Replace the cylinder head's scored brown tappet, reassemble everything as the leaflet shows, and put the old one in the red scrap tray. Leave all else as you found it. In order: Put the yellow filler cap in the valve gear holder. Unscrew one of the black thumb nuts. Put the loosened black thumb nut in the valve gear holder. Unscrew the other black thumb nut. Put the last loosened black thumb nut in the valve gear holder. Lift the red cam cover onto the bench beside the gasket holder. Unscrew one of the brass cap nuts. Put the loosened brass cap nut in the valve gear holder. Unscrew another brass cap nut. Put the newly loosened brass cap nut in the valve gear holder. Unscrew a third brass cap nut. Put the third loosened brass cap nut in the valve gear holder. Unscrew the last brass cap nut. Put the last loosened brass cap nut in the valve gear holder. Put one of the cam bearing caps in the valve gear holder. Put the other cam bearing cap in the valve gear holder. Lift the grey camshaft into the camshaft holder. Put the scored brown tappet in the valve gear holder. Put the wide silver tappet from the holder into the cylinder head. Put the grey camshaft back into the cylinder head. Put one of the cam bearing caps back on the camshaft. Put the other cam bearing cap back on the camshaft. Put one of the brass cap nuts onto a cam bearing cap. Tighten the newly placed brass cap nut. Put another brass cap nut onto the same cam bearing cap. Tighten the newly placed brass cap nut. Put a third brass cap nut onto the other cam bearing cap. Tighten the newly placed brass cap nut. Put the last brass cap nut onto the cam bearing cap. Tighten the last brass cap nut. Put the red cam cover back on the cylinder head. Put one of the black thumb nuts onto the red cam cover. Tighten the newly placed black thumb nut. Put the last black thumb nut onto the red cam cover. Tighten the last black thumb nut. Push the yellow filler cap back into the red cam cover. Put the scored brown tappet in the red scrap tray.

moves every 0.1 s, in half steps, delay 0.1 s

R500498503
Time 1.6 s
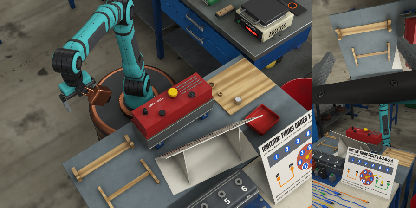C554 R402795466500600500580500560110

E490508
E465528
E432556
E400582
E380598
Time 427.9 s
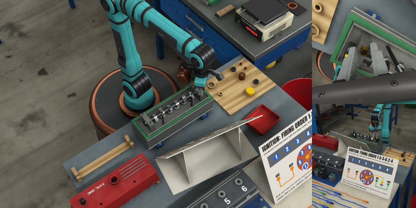C554 R521848511500600500487500401023

R500496502500374500500
R500498502500372500500
R499498502500374500500
R499498502500374500500
R499498501500374500500
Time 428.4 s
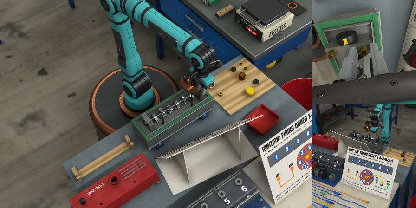C554 R522848511500600500569500427023

R498498501500372500500
R498498501500372500500
R498498500500374498500
R498496502500374498500
R498496502500374500500
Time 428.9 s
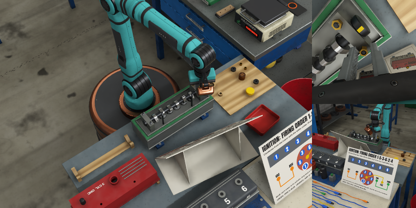C554 R522848511500600500598500519023

R497496501500372500500
R499498502500374500500
R499498501500374500500
R498498501500374500500
R498498501500372500500
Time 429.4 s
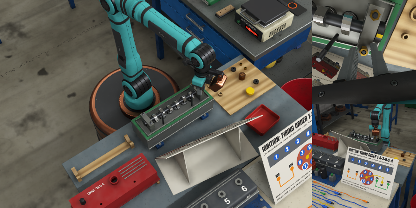C554 R521847511500600500537500593023

R498498502500372500500
R498498502500372500500
R500498502500374500500
R500498500502374501500
R499498502502374501500
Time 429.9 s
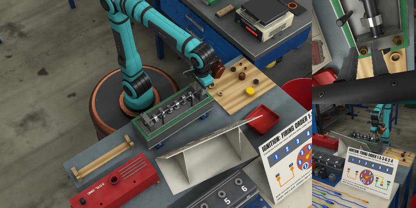C554 R521848511500600499433501574023

R499498501500374500500
R498496501500374500500
R498496501500380500500
R498498500500418500500
R498498502500460500500
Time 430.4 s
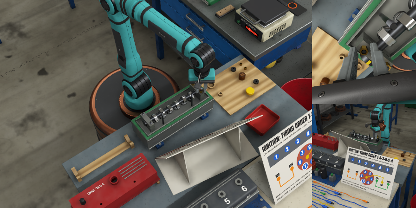C554 R521847511500600500400500494023

hold
R500498502500498500477
hold
hold
hold
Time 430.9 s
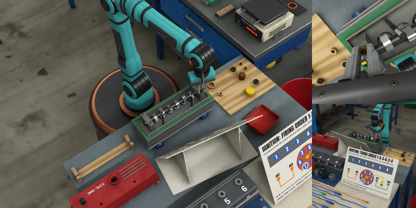C554 R521847511500600500403500476012

R500498502500508500500
R500498502500546500500
R500498502500588500500
R500498502500616500500
R498498502500624500500
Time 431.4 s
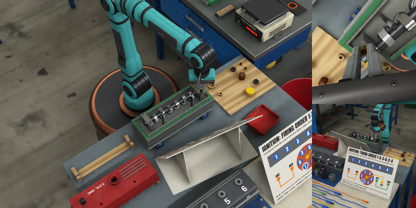C554 R521847511500600500401500511012

R498498500500626500500
R498498501500626500500
R498498501499628498500
R499498501499628499500
R499498502500628500500
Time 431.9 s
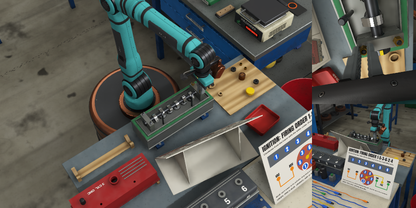C554 R522847511500600500465500594012

R497498501500626500500
R498498502500626500500
R498498502500626500500
R499498502500626500500
R499498503500626500500
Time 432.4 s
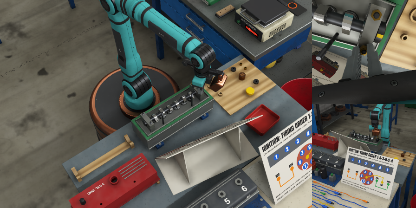C554 R522847511500600500552500585012

R498498501500628500500
R499498501500628500500
R499498502500628500500
R499498502500626500500
R498498502500626500500
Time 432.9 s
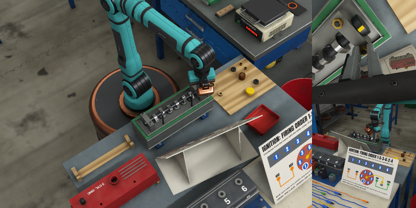C554 R521848511500600500600500491012

R498498502500626500500
R499498502500628500500
R499498503500628500500
R500498503500626500500
R500498503500626500500
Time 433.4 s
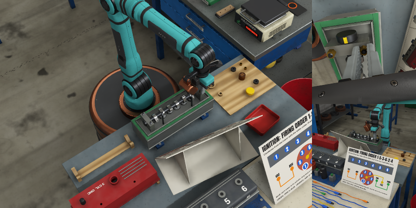C554 R521848511500600500546500411012

R499498502500626500500
R499498502500620500500
R500498502500582500500
R500498502500540500500
hold
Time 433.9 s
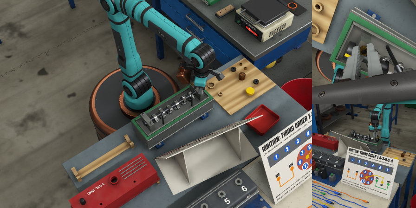C554 R521848511500600500473500404012

hold
hold
R501498502500500500514
R501498502500500500511
hold
hold
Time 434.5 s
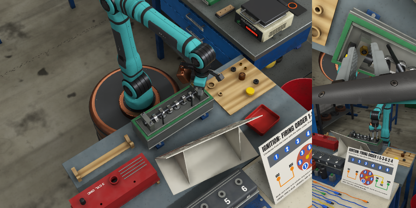C554 R522848511500600500471500404023

R496498501499474498500
R498498501500432500500
R498498501500396500500
R500498502500378500500
R498498502500374500500
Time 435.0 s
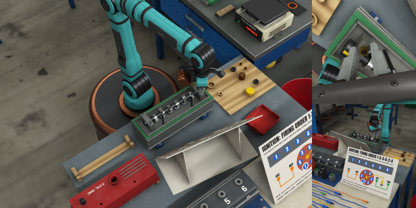C554 R522848511500600500505500400023

R498498501500372500500
R497498501500372500500
R499498502500374500500
R498498501500374500500
R499498503500374500500
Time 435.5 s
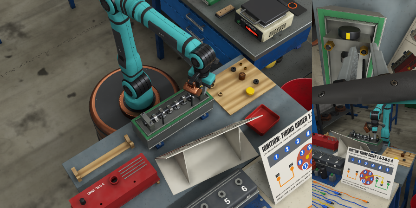C554 R521848511500600500587500451023

R499498503499372498500
R498498502500372498500
R498496502500374500500
R498498501500374500500
R499498502500374500500
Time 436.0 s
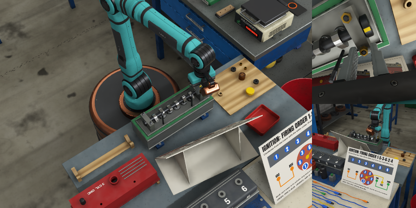C554 R521848511500600500588500547023

R499498502500372500500
R498498501500372500500
R498498501500374500500
R498498501500374500500
R498498500500374500500
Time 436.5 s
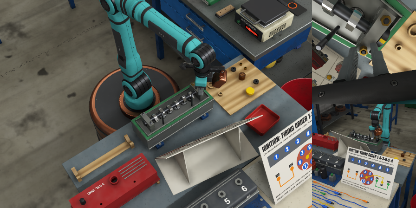C554 R521848511500600500507500600023

R498498502500372500500
R499498502502374501500
R499498502502374501500
R500498500500374500500
R498498501500372500500
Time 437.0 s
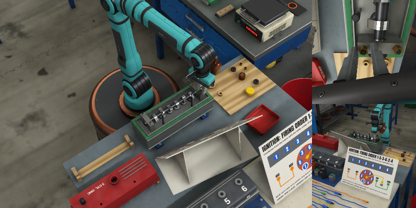C554 R521848511500600500420500559023

R498496501500372500500
R499498502500398500500
R498498502500440500500
hold
hold
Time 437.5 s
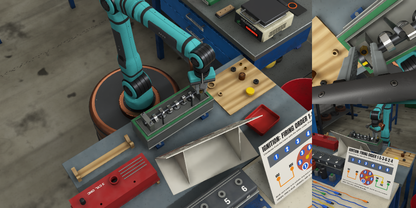C554 R521848511500600500402500479023

R500498500500500500477
hold
hold
hold
R500498502500526500500
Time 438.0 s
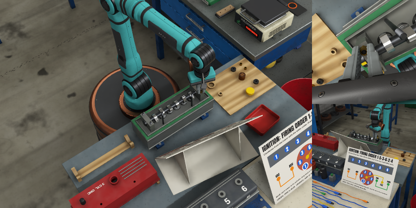C554 R521848511500600500403500476012

R500498502500568500500
R500498502500604500500
R498498502500622500500
R498498502500626500500
R498498501500626500500
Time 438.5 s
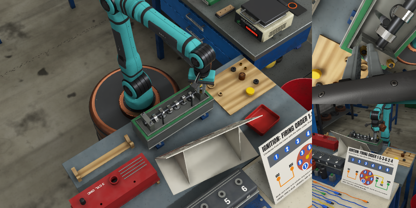C554 R521848511500600500405500530012

R498498501500626500500
R498498501499626498500
R499498502498628499500
R499498502498628499500
R498498501500628500500
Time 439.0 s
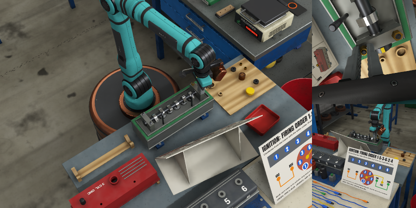C554 R521848511500600500484500599012

R498498502500626500500
R498498502500626500500
R499498503500626500500
R499498503500626500500
R499498501500628500500
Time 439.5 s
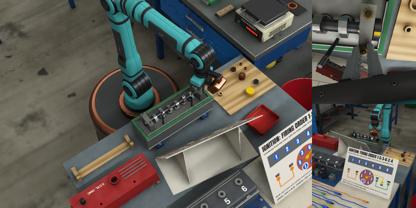C554 R521848511500600500568500573012

R499498502500628500500
R499498502500628500500
R500498502500626500500
R498498502500626500500
R498498502500626500500
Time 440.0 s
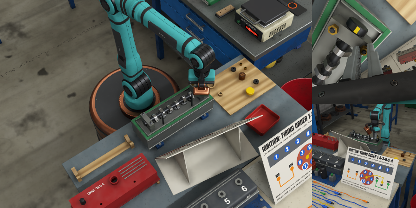C554 R521848511500600500598500481012

R499498503500626500500
R499498503500626500500
R499498501500628500500
R499498502500628500500
R499498502500628500500
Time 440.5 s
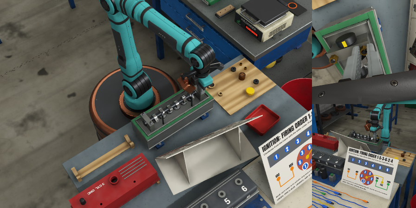C554 R521848511500600500537500407012

R500498502500602500500
R500498502500560500500
hold
hold
hold
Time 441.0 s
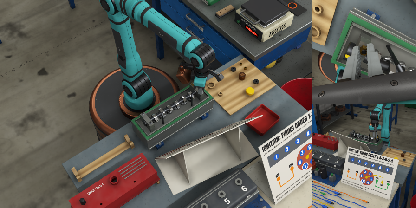C554 R521848511500600500471500404012

R499498502500500500515
R499498502500500500511
hold
hold
R498498501500492500500
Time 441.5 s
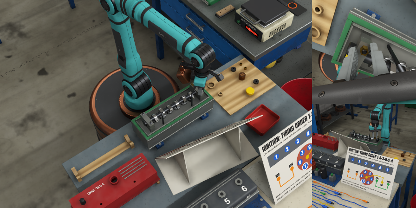C554 R521848511500600500471500404023

R498498501500454500500
R498498501500412500500
R500498502500384500500
R500498502500374500500
R500498502500374500500
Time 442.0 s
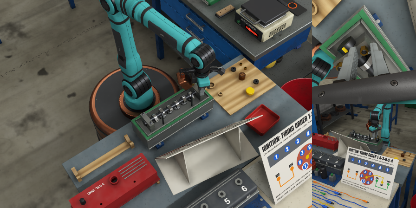C554 R522848511500600500535500406023

R497498501500374500500
R497498501500374500500
R499498501500372500500
R498498501500372500500
R499498503500372500500
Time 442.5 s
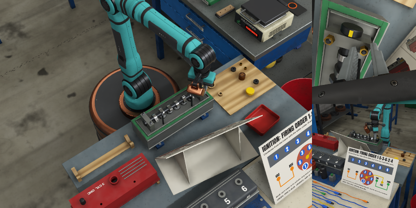C554 R522848511500600500595500469023

R498496502500374498500
R498496502500374498500
R498498502500374500500
R497498501500374500500
R499498502500374500500
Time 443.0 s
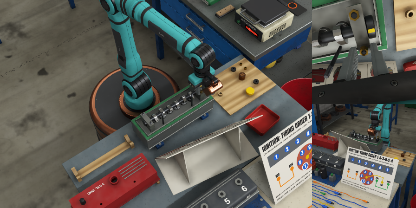C554 R521848511500600500577500564023

R499498501500374500500
R498498501500372500500
R498498501500372500500
R498498500500372500500
R500498502500374500500
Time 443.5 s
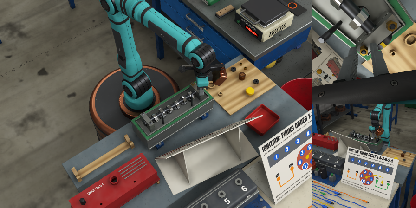C554 R521848511500600500487500599023

R500498502500374500500
R499498502502374501500
R497498500502374501500
R499498501500374500500
R498498501500372500500
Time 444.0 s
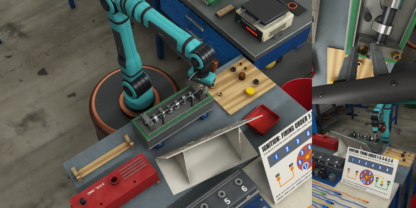C554 R521848511500600500406500533023

R499498503500380500500
R500498500500418500500
R500498500500460500500
hold
R498498501500500500477
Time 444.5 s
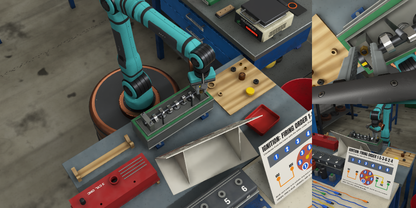C554 R522848511500600500403500476023

hold
hold
R500498502500500500500
R500498502500506500500
R500498502500544500500
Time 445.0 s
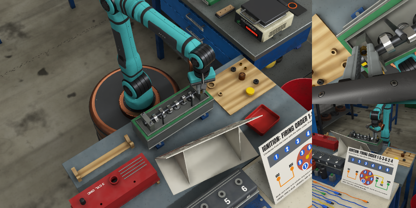C554 R521848511500600500403500477012

R500498502500588500500
R498498502500616500500
R498498502500624500500
R498498502500626500500
R499498503500628500500
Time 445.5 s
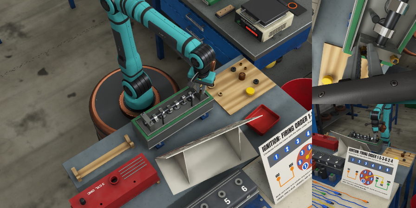C554 R521848511500600500413500548012

R499498503500628500500
R499498501500626500500
R499498502500626500500
R499498502501626498500
R500498502500628498500
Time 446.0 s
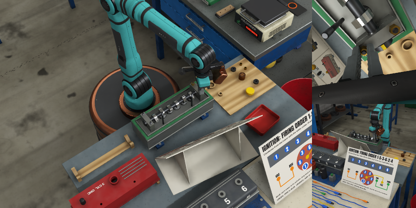C554 R521848511500600500504500600012

R500498502500628500500
R499498502500626500500
R499498503500626500500
R498498501500626500500
R499498501500628500500
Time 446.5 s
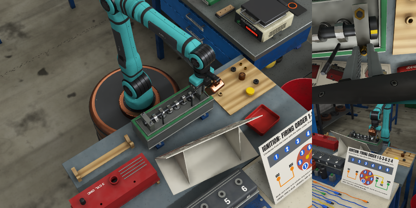C554 R521848511500600500581500558012

R499498502500628500500
R499498502500628500500
R500498502500626500500
R498498502500626500500
R499498502500626500500
